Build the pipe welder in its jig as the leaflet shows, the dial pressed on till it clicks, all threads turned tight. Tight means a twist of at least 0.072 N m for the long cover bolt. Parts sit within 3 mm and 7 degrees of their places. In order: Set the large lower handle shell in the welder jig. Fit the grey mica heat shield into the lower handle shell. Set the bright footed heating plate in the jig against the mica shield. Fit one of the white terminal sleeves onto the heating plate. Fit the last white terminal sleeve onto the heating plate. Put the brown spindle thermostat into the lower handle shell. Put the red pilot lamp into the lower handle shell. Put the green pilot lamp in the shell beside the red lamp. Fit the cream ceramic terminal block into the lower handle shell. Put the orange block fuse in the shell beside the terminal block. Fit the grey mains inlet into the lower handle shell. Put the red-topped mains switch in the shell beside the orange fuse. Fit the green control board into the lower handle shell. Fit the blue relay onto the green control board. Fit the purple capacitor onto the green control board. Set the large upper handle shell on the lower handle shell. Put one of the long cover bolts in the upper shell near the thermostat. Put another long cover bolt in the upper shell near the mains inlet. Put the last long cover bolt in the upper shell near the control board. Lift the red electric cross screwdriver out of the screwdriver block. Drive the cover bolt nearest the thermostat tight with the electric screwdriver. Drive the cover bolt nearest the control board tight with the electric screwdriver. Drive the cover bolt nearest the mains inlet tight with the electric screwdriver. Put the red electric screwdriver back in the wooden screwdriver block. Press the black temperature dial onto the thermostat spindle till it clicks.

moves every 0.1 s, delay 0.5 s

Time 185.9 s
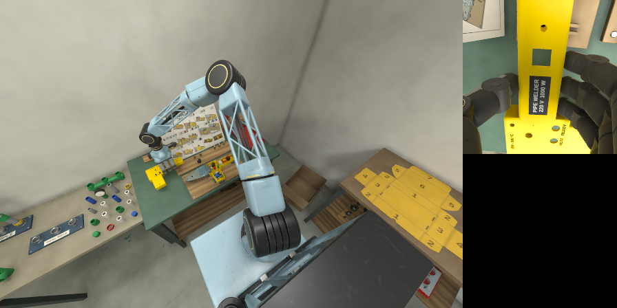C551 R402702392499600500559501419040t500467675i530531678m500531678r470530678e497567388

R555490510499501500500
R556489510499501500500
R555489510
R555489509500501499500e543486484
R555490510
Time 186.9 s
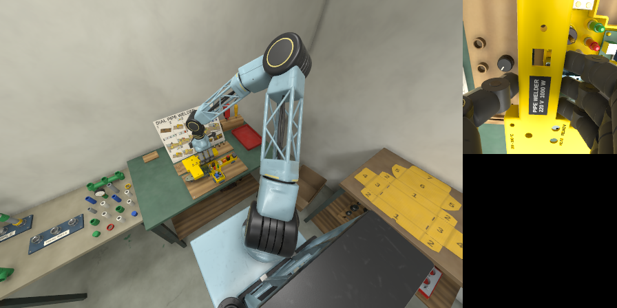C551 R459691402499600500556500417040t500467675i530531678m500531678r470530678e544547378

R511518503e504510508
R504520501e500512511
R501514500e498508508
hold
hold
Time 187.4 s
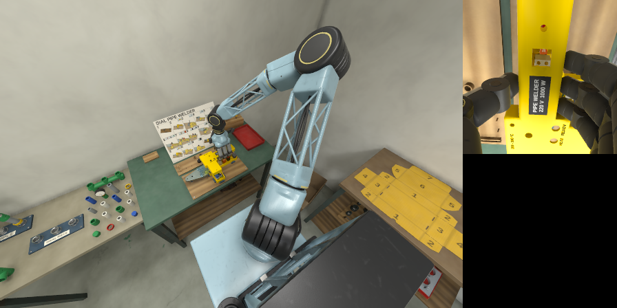C551 R484688406499600500555500417040t500467675i530531678m500531678r470530678e562543368

hold
R500505501
R500511501499500500500
R500514501
R500513501
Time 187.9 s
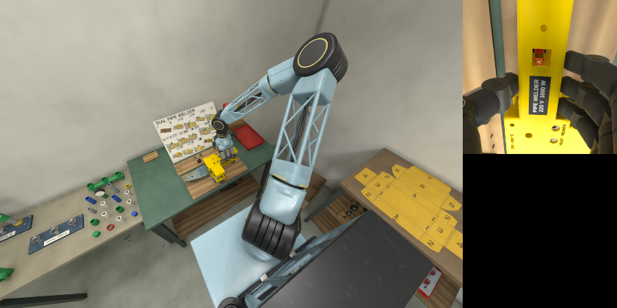C551 R487695407500600500555500416040t500467675i530531678m500531678r470530678e563546372

R500509500
R500507499
R500506500
R499505500
R499505500
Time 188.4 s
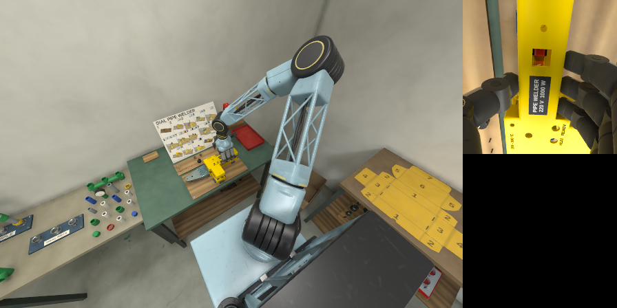C551 R487699407500600499555499416040t500467675i530531678m500531678r470530678e563549374

R500506499
R500507499
R500508500
R500506500
hold
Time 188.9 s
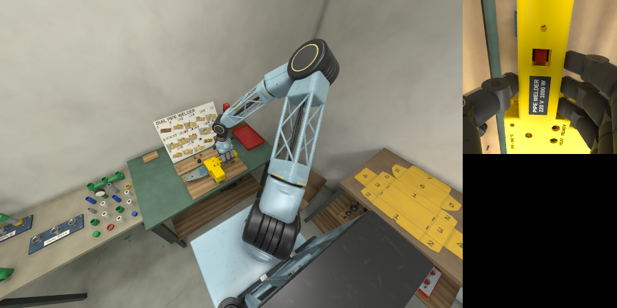C551 R487703407500600499555499416040t500467675i530531678m500531678r470530678e561551376

hold
R500498500
R500492500
R500486500
R500484499
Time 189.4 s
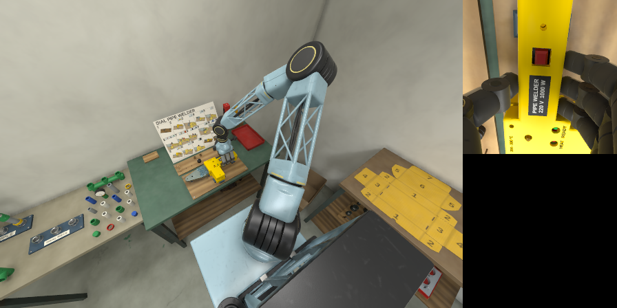C551 R486705408499600498555499416040t500467675i530531678m500530678r470530677e561553378

R500490500
hold
hold
hold
R501500500
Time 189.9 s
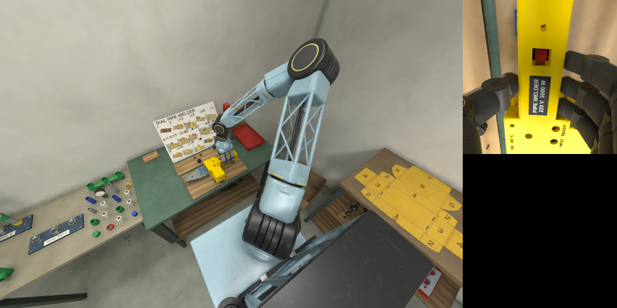C551 R487701407500600499555499416040t500467675i530531678m500531678r470530678e561551376

R501501500501500499500
R501503500
R500505500
R500506500
R499506500
R499506499
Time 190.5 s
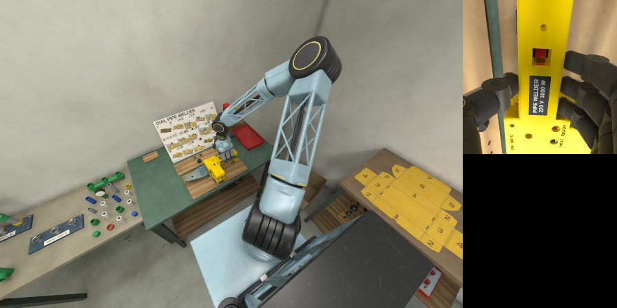C551 R487700407500600499555499416040t500467675i530531678m500531678r470530678e562549374

R499506500m500487496r500487497e500505504
R500508500e500506505
R500508500e499506505
R500506500e498503503
Re497502502
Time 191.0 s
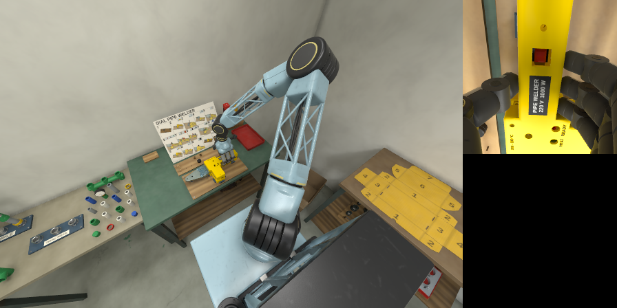C551 R487702407501600500555499416040t500467675i530531678m500531678r470530678e560550376

hold
hold
R500497500
R500491500
R500486499
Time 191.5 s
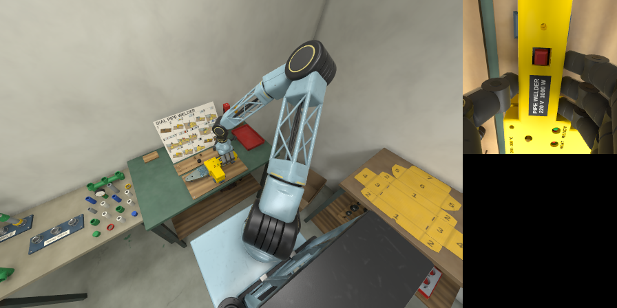C551 R487705408500600500555500416040t500467675i530531678m500531677r470530677e560552378

R500485499
R500490500
hold
hold
hold
R499504500501500499500
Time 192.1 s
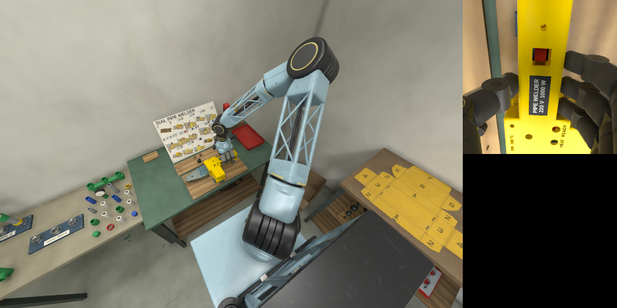C551 R487701407501600500555499416040t500467675i530531678m500531677r470531678e561550376

R499507500
R498507499501500499500
R499505499
hold
R500501500
hold
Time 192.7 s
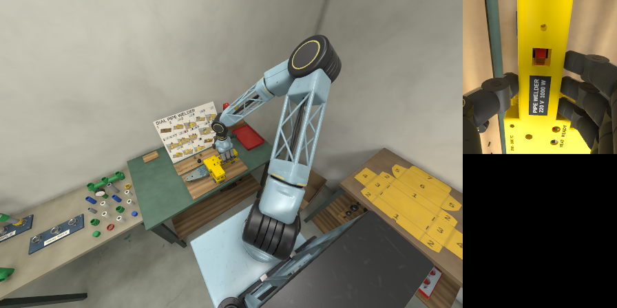C551 R487700407501600500555500416040t500467675i530531678m500531677r470531678e560548374

R500500500
hold
R500501500
R500502500
R500503500
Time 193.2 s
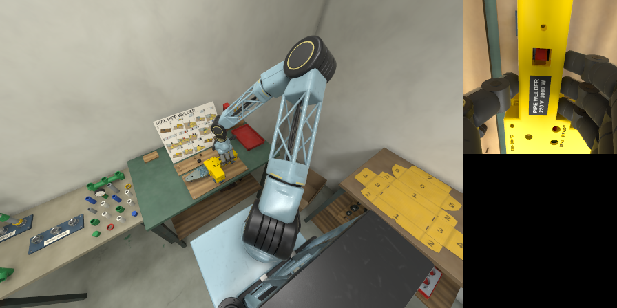C551 R486703407502600501555500416040t500467675i530531678m500531677r470531678e558549376

R500503500
R500502500
R500502500
hold
hold
hold
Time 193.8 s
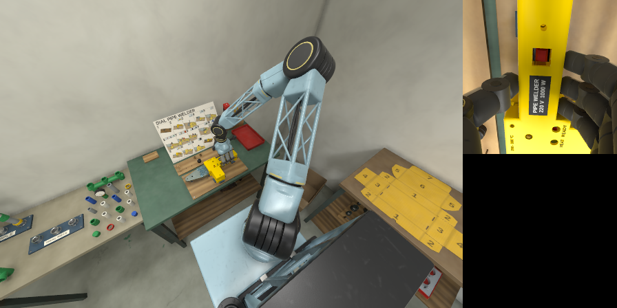C551 R486704407502600501555500416040t500467675i530531678m500531677r470531678e558549376

R500502499
R500504500e502505503
R500505500
R500504500
R500502500
hold
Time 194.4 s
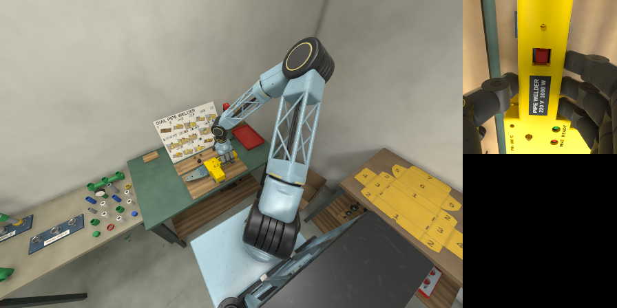C551 R486704407502600501555500416040t500467675i530531678m500531677r470531678e557550377

hold
hold
Rt500518495i500490497m500490497r500490498
Rt500506498i500496499m500497499r500497499
Rt500499500i500501500m500501500r500501500
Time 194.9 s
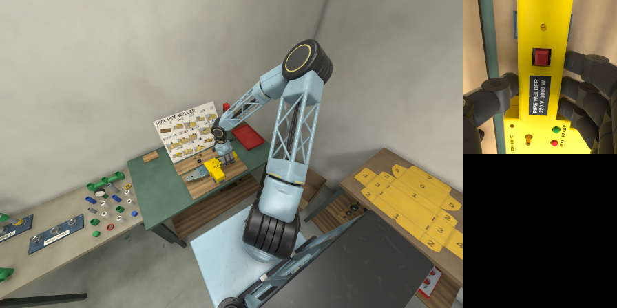C551 R486706407502600501555500416040t500467675i530531678m500531677r470531678e558552378

hold
Ri500501500m500501500r500501500
Rt500499500i500501500r500501500
Rt500497500i500503500m500503500r500503500
Rt500497500i500503500m500504500r500503500
Rt500497500m500502500
Rm500501500r500502500
Ri500501500
Rm500501500
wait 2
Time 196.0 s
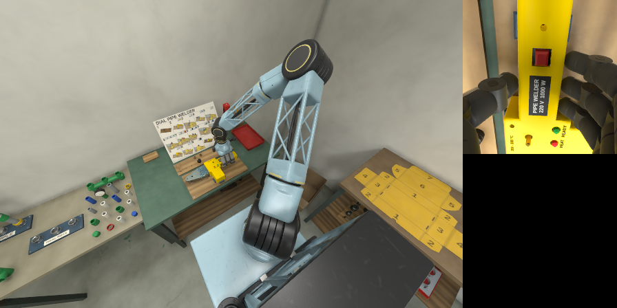C551 R486706407502600501555500416048t500463676i530535678m500535678r470534678e558552378

R500491500
R500482500
R500478499
R500481499
R500488500
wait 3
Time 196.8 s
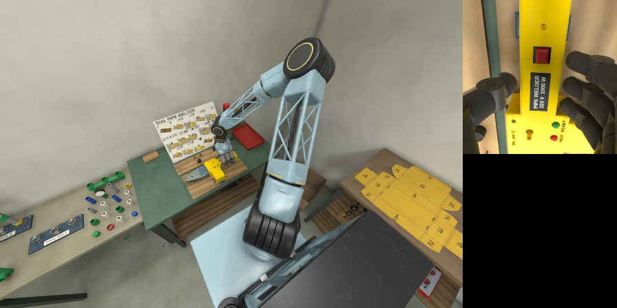C551 R486703407502600501555500416051t500462675i530536678m500536678r470536678e558549376

Rt500497501i500505501m500503501r500505501
Rt500484505i500523503m500516504r500521502
Rt500465505i500555499m500535504r500551500
Rt500453500i500572486m500545500r500568488
Ri500562477m500538496r500558482
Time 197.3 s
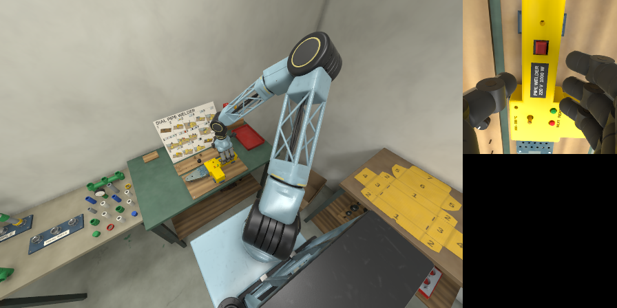C551 R486697407502600501555500416051t500462675i530536678m500536678r470536678e559546373

Rr500539479
Rt500488496i500514489r500519487
Ri500508493r500511491
Rt500495498i500508493r500505496
R499497501t500501499i500504496m500496500
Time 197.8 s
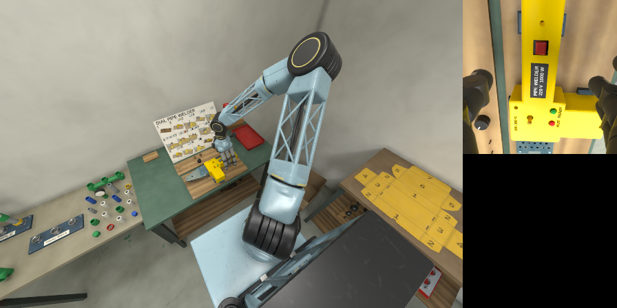C551 R486698407502600501555500416127t500425681i530600674m500576682r470595676e559546373

R498492503t500506500m500493500
R495489510499500500500t500509500m500490500
R490488520498500499500t500510500m500490500
R484487531497500499500t500510500m500490500e497515514
R478484540497500499500t500508500m500490500e493520519
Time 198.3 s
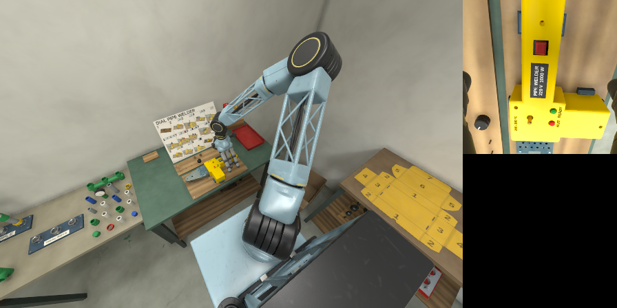C551 R486697407502600501555500416152t500409676i530623659m500590678r470624657e559546373

R476482545496500499500t500506500m500489500
R474481547496500499500t500506499m500489500
R476484544497500499500t500506499m500489500
R480488538498500499500t500507499m500489500
R486499527499500499500t500508500m500489500
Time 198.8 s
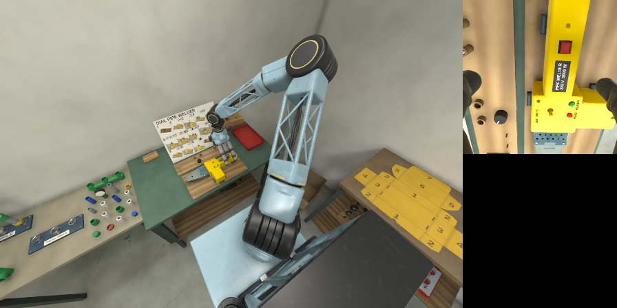C551 R482691417503600498554496416129t500422677i530625657m500574678r470625657e559548375

R492513516t500509500m500488500
R496525507t500509500m500488500e495518512
R499531502t500509500m500488500
R500532500t500509500m500489500
R500528499500500500500t500509500m500489500
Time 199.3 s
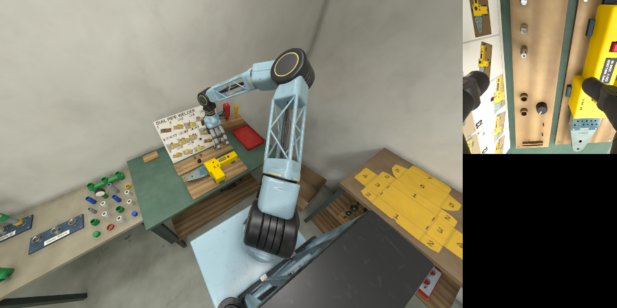C551 R470684439505599491554490417103t500431676i530625657m500558678r470625657e551559385

R500519499t500509500m500488500
Rt500510500m500488500
R501502500t500511500m500488500
R500499500t500512500m500494500
Rt500512500m500494500
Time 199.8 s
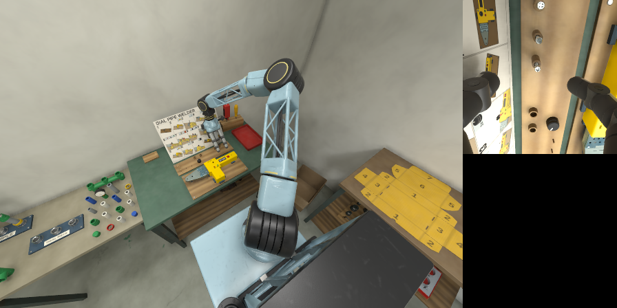C551 R468697441506599491554489417074t500443676i530625657m500541678r470625657e547569391

Rt500512500
Rt500512500
Rt500512500
Rt500505498i500499501m500492497r500498501
Rt500501500i500501500m500500499r500500499
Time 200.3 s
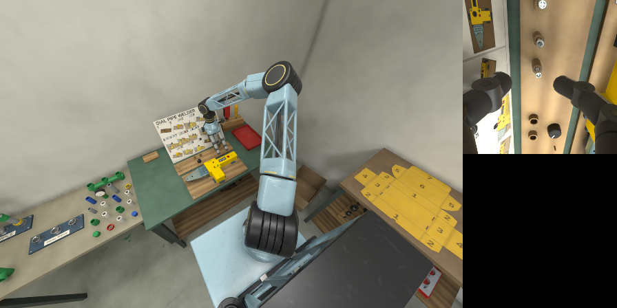C551 R468701441506599491554489417044t500458676i530625657m500525678r470625657e547571393

Rt500502500m500502500r500501499
Rt500504499i500499501m500496499r500501500
Rt500501500i500499501m500501501r500501500
R500505500t500502500m500498501
R501510500t500503501
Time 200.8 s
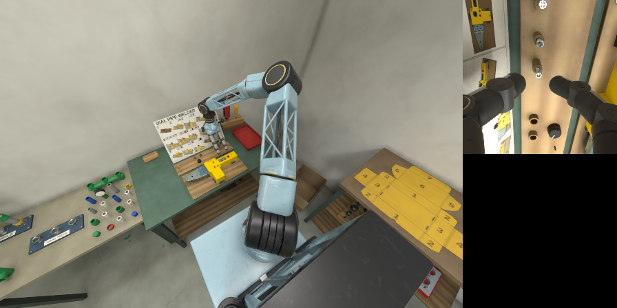C551 R468701441506599491554489417024t500472675i530624657m500519677r470623658e547571393

R501512500
R500510500t500504500
R499506500t500505498i500499501m500491497r500498501
R499504500t500502500i500500499m500501500r500499500
R500502500m500502500r500501499
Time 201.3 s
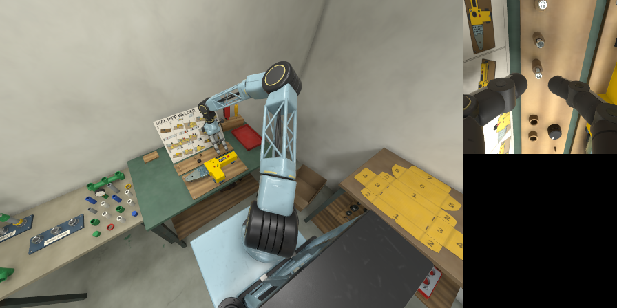C551 R468702441506599491554489417023t500474675i530624658m500520678r470625657e547572393

R500502500t500500501i500502498r500503497
Ri500503497r500503497
Ri500503497r500505496
Ri500505496r500505496
Ri500503497
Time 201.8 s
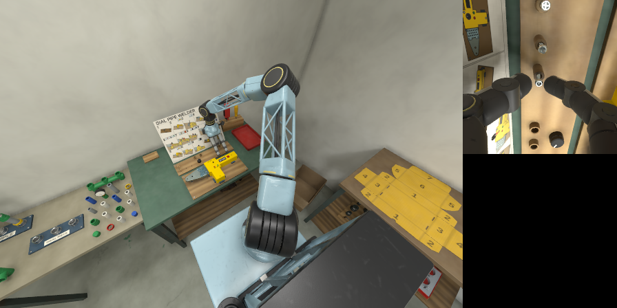C551 R468706442506599491554489417014t500479675i530623659m500516677r470620661e546574394

hold
Ri500504496
hold
Ri500505496
Rt500502500m500499500
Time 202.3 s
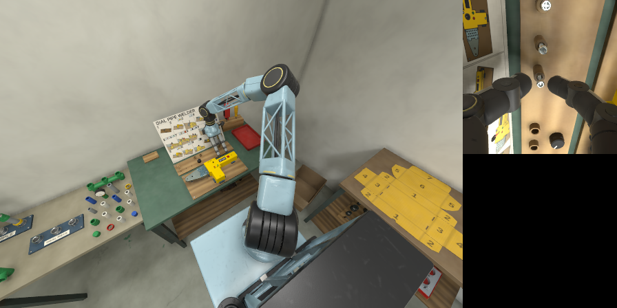C551 R468706442506599491554489417017t500479676i530621660m500519678r470623658e546574394

Rt500505500m500496500
Rt500505500
Rt500505500m500496500
Rt500505500m500496500
Rt500505500m500496500
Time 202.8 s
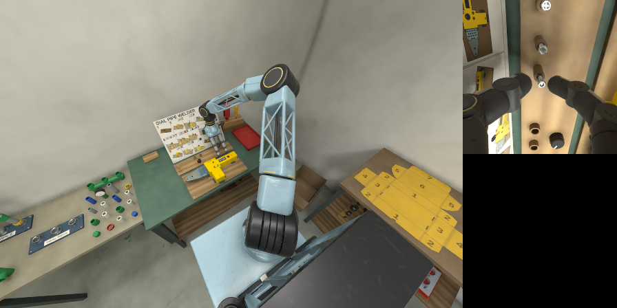C551 R468706442506599491554489417017t500479676i530622659m500519678r470625657e546574394

Rt500501500m500499500
Rt500501499i500498502m500497499r500498502
Ri500497503m500497498r500496503
Rt500503499i500496503m500495499r500496504
Ri500497503m500496499r500496503
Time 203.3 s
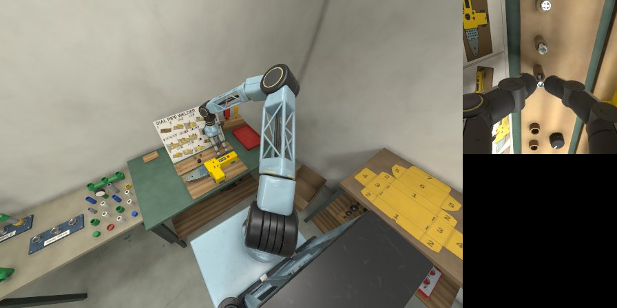C551 R468706442506599491554489417007t500485676i530625657m500515678r470625657e546574394

Ri500498502r500495504
Ri500496503r500496503
R500499499i500498501r500497503
R500490499
R500479499
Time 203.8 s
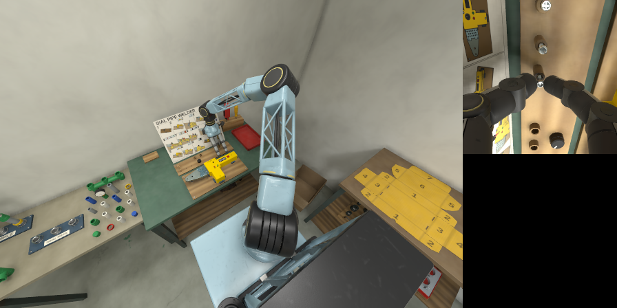C551 R468706442506599491554489417006t500485676i530621660m500514678r470621660e546574394

R501470496r500502498e506483490
R501468491e508481488
R502473479e508478486
R501480466e508474484
R502486454500500500500e508472481
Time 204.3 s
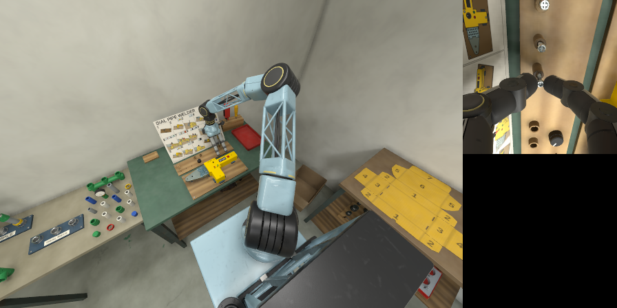C551 R468704441506599491554489417005t500485676i530613666m500514678r470617664e546573394

R503487449e508470479
R503487448e506471478
R503488453e505474480
R502493465e503484486
R501498479e502492493
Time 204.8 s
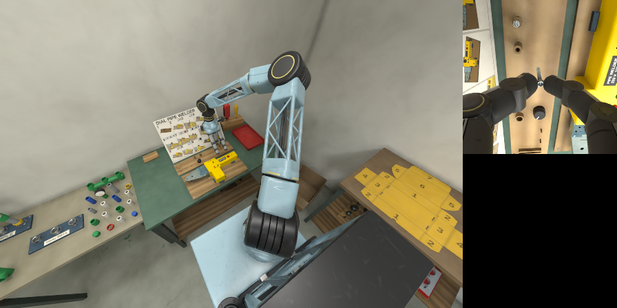C551 R469691431506599492554490417005t500485676i530613667m500514678r470615665e550562387

R501504490e501500499
R500506497e500503503
R500506500e499504504
R499505501e499503503
R500504500e500502502
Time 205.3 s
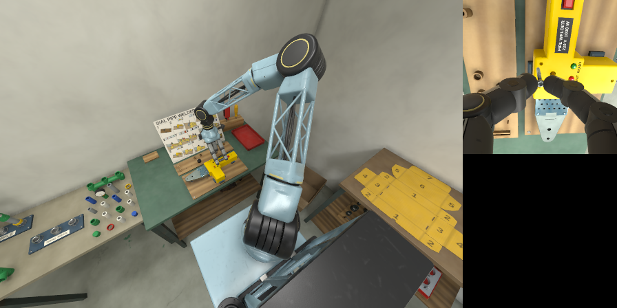C551 R470685409506600492554491417005t500485676i530613667m500514678r470615665e552548377

R500503500e500502501
R500502500e500501501
R500503500e500502501
Re500501501
hold
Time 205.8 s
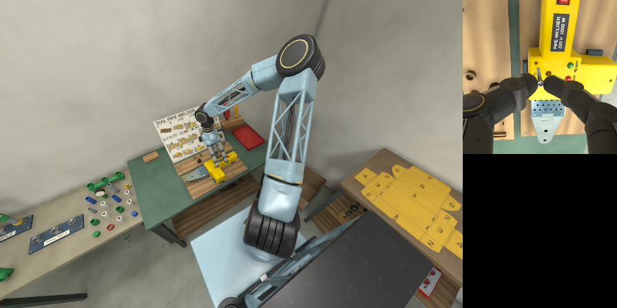C551 R470688407506599491554490417005t500485676i530613667m500514678r470615665e552549377

hold
R500502500502500500500
R500505500503500501500
R500506499
R501505500
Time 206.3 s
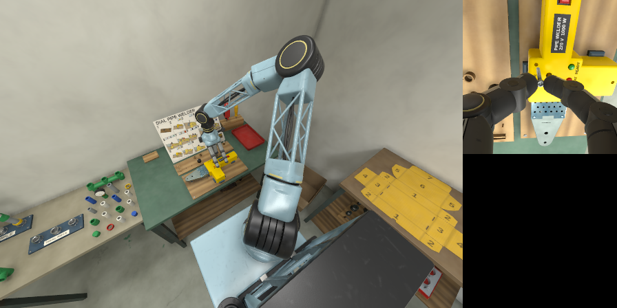C551 R471689407506599491554490417005t500485676i530613667m500514678r470615665e552549378

R500503500501501500500
R500502500
hold
hold
hold
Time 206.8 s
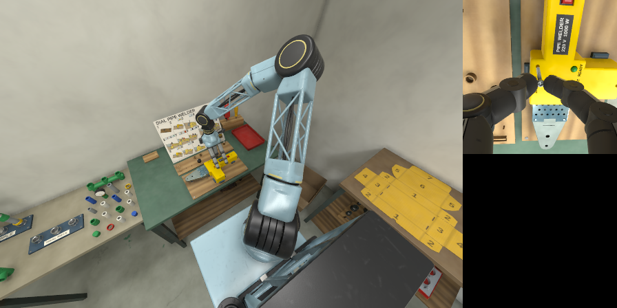C551 R471691407505600494554492416005t500485676i530613667m500514678r470615665e551549378

hold
hold
R499499500
hold
R499500499
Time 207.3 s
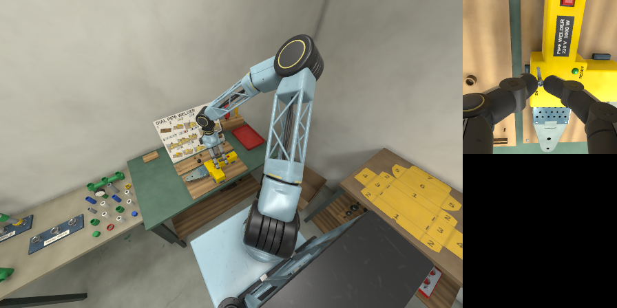C551 R471692407505600495554493416005t500485676i530613667m500514678r470615665e550549378

R500501500
hold
hold
hold
hold
R500500499
